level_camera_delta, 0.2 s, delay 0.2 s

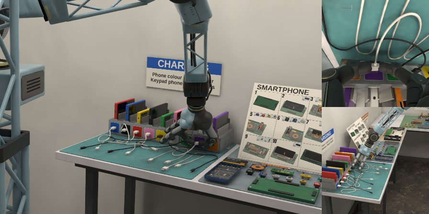R 158 466 1625, 10 88 46, -94 -6 32, 10, tips 0 -18 157, 30 126 155, 0 15 160, -30 126 155. Camera 495, 1 20 98, 100 -5 0

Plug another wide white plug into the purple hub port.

R502503506500501500490t500509495i500500500m500486492r500499500
